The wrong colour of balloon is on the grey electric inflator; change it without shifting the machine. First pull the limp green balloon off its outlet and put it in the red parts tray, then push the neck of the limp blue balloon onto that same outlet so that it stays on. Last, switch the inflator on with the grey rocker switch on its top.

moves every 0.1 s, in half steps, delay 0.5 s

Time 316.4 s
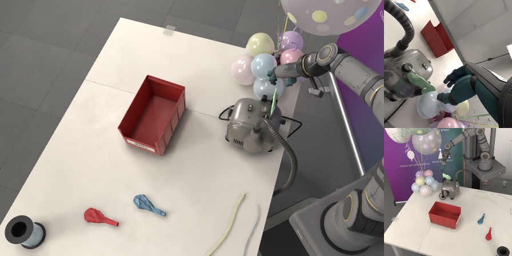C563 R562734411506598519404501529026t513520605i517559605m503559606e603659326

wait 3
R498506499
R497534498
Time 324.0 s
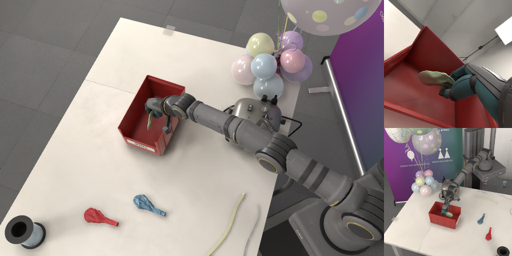C563 R458776407486599510419483557007t513530605i518548605m504550605e549718345

Rt500499500i500503500m500503500
Rt500498500i500503500m500503500
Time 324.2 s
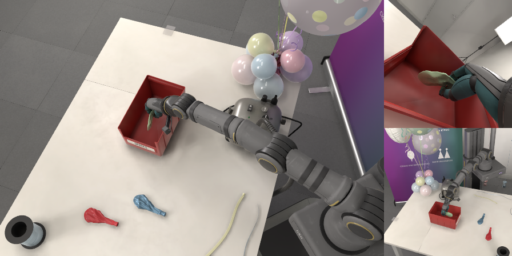C563 R458776407486599510419483557007t513530605i518548605m504550605e549718345

Rt500492500i500508500m500508500
Rm500506499
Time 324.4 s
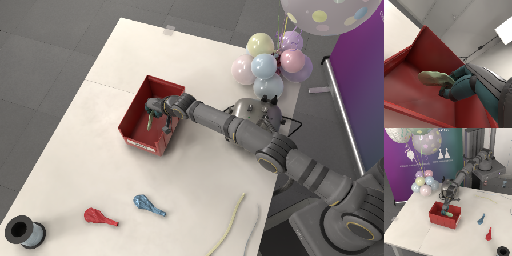C563 R458776407486599510419483557009t513528605i518549605m504551606e549718345

hold
hold
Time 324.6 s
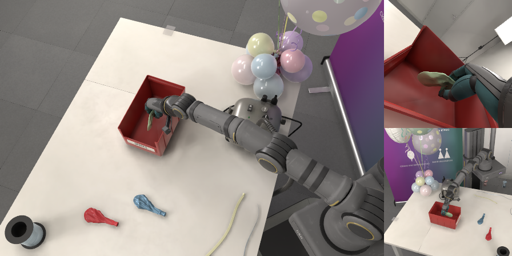C563 R458776407486599510419483557011t513528605i518550605m504552606e549718345

Ri500501500
hold
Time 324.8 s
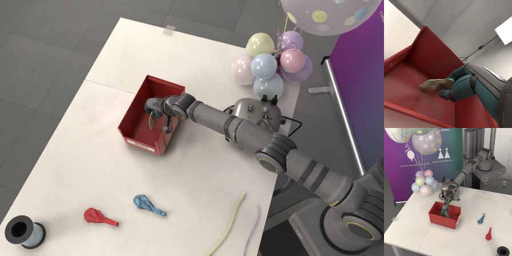C563 R458776407486599510419483557014t513527605i518552605m504554606e549718345

R502476497
R506432494
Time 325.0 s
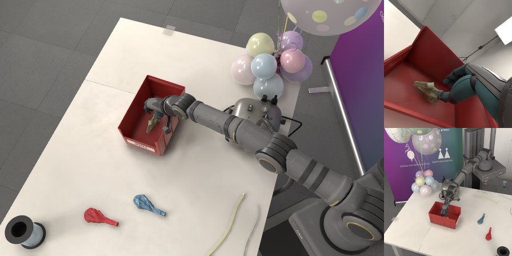C563 R458776407486599510419483557024t513521605i518557605m504559605e549718345

R511388491
R514360490
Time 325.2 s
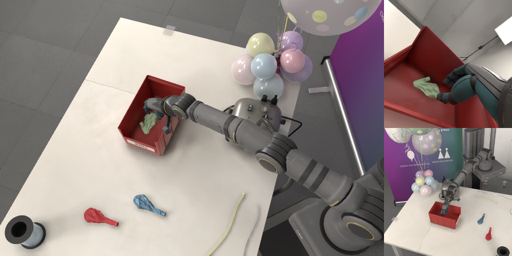C563 R458776407486599510419483557026t513520605i518558605m504559605e549718345

R514374490
R510416492
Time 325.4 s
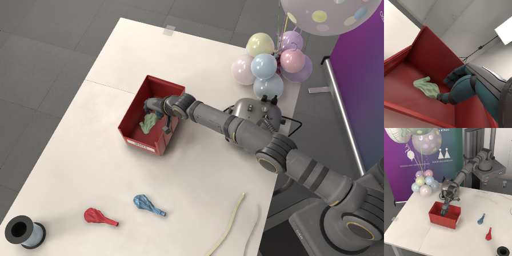C563 R458776407486599510419483557026t513520605i518559605m504559605e549718345

hold
hold
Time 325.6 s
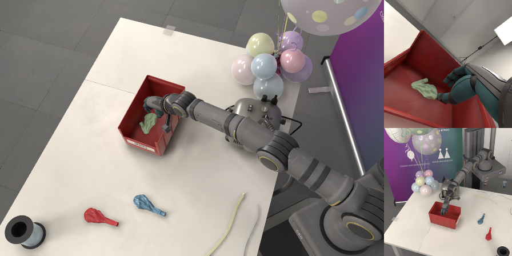C563 R458773407486599510419483557027t513520605i518559605m504559605e550715344

hold
hold
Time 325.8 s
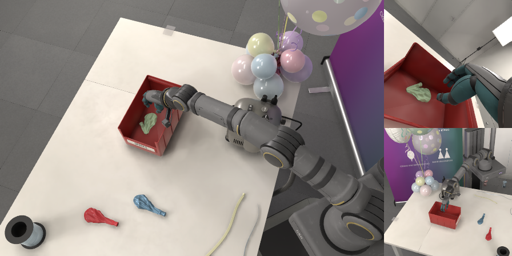C563 R460760406486598510420483557027t513520605i518559605m504559605e551706343

hold
Rt500499500i500502501m500499500
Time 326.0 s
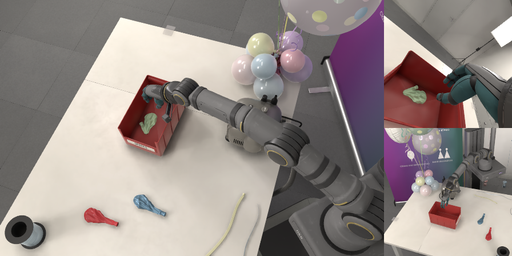C563 R461753406486598510420483557027t513520605i518559605m504559605e552701342

Rt500493501i499509502m500493497
Rt500482501i497519501m500482482
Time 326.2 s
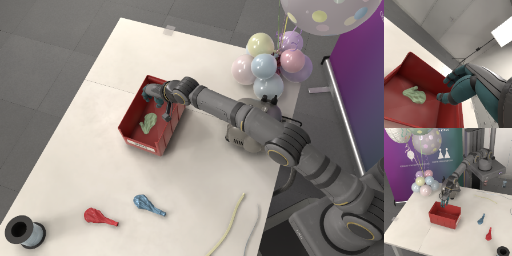C563 R461752406486599510419483557027t513520605i518559605m504559605e552699342

Rt500475499i496525498m501478466
Rt500477497i496521496m502485466
Rt500485497i497512497m502495479
Rm500500490
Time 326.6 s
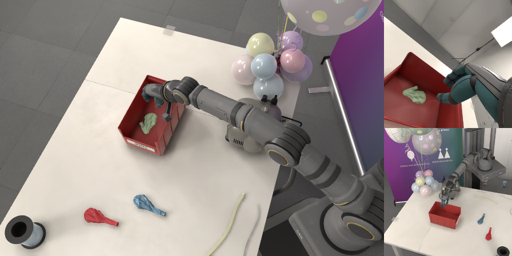C563 R461752406486599510419483557027t513520605i518559605m504559605e552699342

Rm500501495
hold
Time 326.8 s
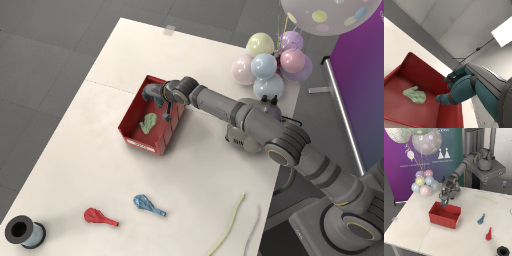C563 R461752406486599510419483557031t513516606i518565607m503555603e552699342

hold
hold
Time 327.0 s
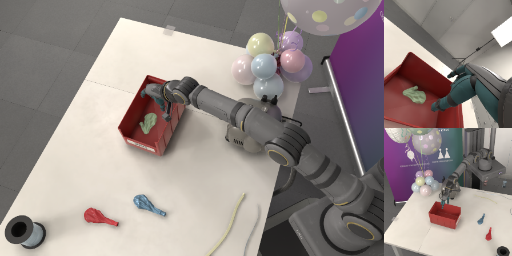C563 R461752406486599510419483557051t513497605i514584605m505536573e552699342

hold
hold
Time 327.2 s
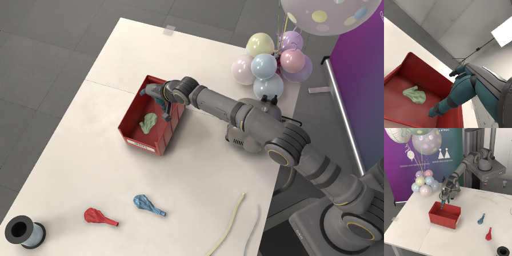C563 R461752406486599510419483557059t513491604i513589604m505536566e552699342

hold
hold
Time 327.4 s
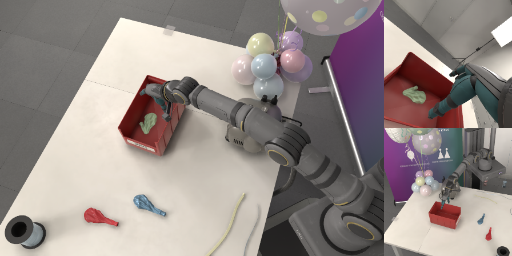C563 R461752406486599510419483557061t513489603i513589604m505537562e552699342

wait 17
R487502479499486494500t500504501i500495501
R478506458496472488500t500511502i500488502
R472508442497460483500t500516501i500484501
R473508436495456482500t500513500i500486500
R478504432496454485500t500510500i500489500
R484502431493452488500t500511500i500488500
R488502429494450491500t500513500i500489500e485560497
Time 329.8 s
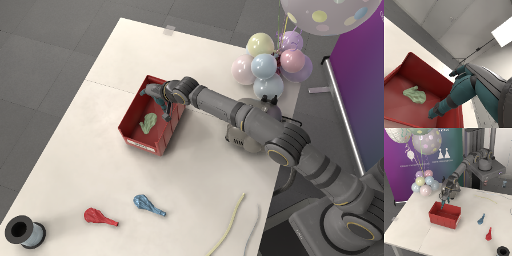C563 R460752405487599509419484556060t513490603i513588604m505537562e552700342

R492504429496450492500t500505500i500497500e488538492
R496506427497450493500t500499500i500499500e493506496
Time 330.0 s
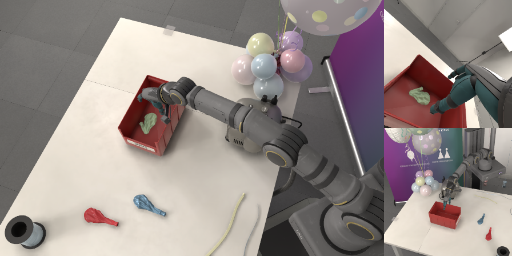C563 R458753401490599507413488548046t513499605i513578605m505537562e551703343

R497506426496450495500t500502500i500498500e497490493
R498506424498450496500t500504500i500497500e496488495
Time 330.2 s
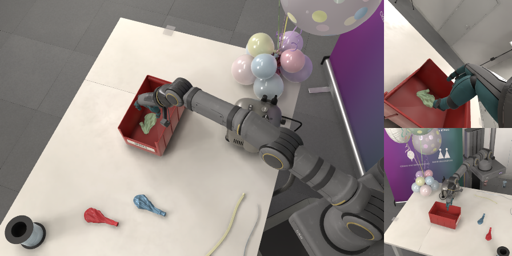C563 R457754397493600506409491540036t513505605i513571605m505537562e550708343

R496508425498448496500t500505500e496504492
R497514423499448497500t500505499i500495499e494508491
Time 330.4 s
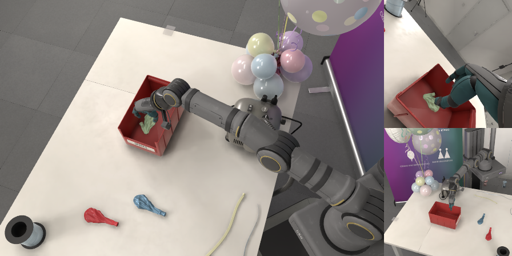C563 R455754390496600503403495524024t513513605i513563605m505537562e549712342

R499516427498450499500t500511498i501488498m500500498e487518487
R502520426498450499500t500501500i499500500m500499500e486526481
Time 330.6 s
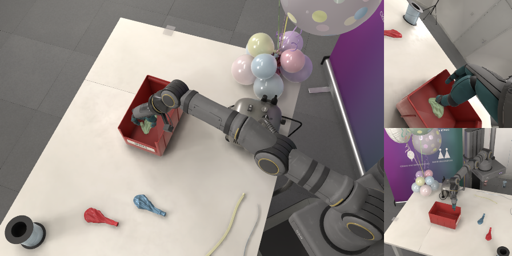C563 R455754385498600502401498511022t513515605i513562605m505537562e548714342

R501522423498450499500i500504501m500500501e488520482
R503526420498450499500m500500501e496498488
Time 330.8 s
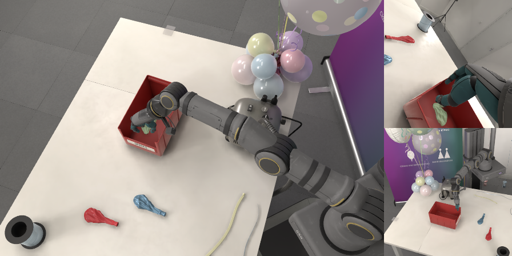C563 R455755379499600501400499497020t513516605i513561605m505537562e548713341

R507532418500448500500e501480498
R512536414500448500500
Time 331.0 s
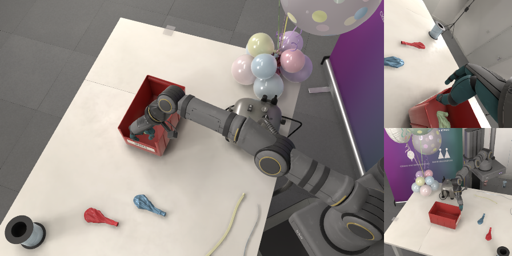C563 R454756373500600501401500483016t513519605i513559605m505537562e547713341

R516538412500448500500
R524542408500450500500
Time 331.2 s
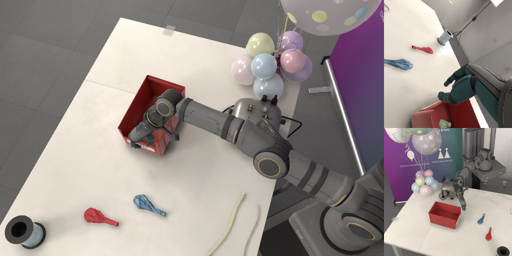C563 R454757367500600500405500470008t513524604i513553604m505536561e546715339

R529546404497450501500
R538550400498450499500
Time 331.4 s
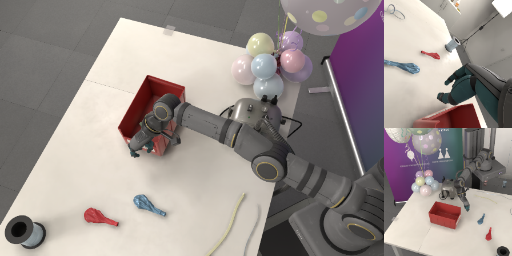C563 R454759361500600500409500457014t513521604i513558605m505536562e545716338

R548552397498450499500
R555552394500448500500
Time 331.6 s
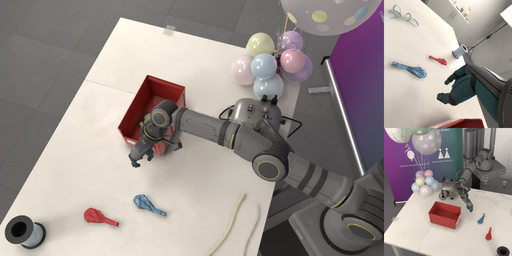C563 R455762355500600501416500445015t513520605i513559606m505536562e546714338

R558550397500452500500
R544536424498464499500
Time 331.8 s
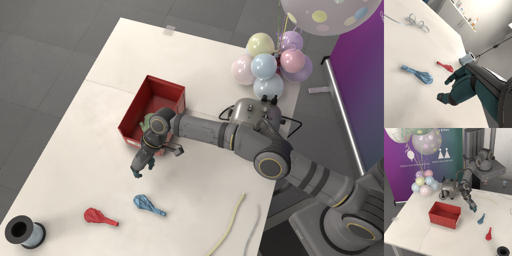C563 R456765348500600501425500434015t513520605i513559606m505536562e546711338

hold
hold
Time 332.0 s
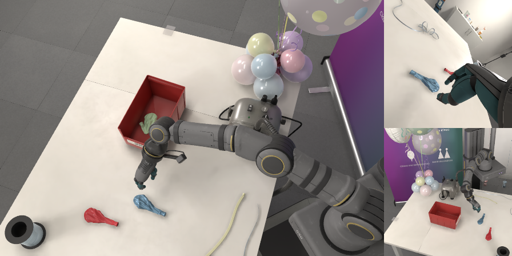C563 R459769341500600500434500425015t513520605i513559606m505536562e547709339

hold
hold
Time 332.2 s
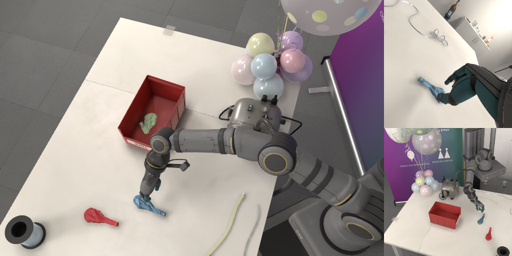C563 R463774332500600500445500416015t513520605i513559606m505536562e548706339

hold
hold
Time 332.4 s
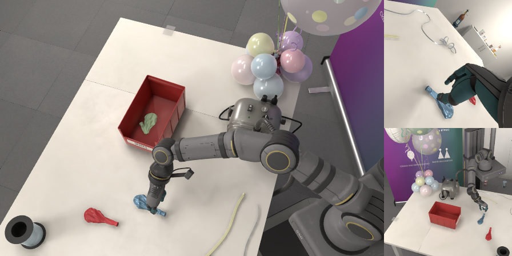C563 R467777325500600500455500411015t513520605i513559606m505536562e549704339

hold
R500500500
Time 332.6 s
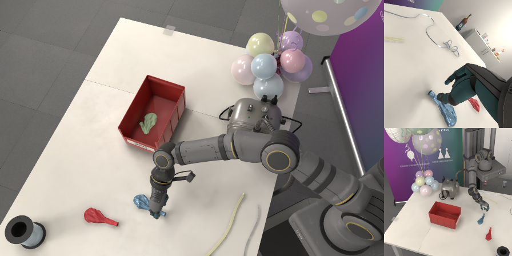C563 R468778323500600500458500409015t513520605i513559606m505536562e549704339

R502500501
hold
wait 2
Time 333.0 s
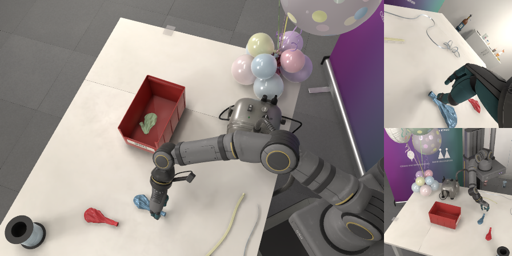C563 R468778323500600500459500409015t513520605i513559606m505536562e549704339

R497530501
R496558502500498500500
R496570502
R498562503
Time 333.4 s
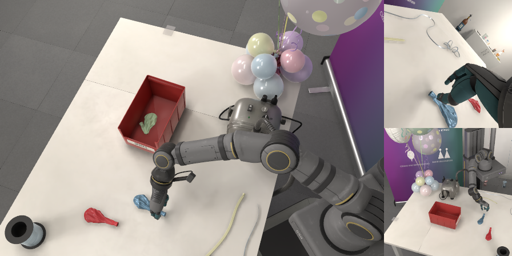C563 R468778323500600500459500409015t513520605i513559606m505536562e549704339

R499548502502500501500
R500540500
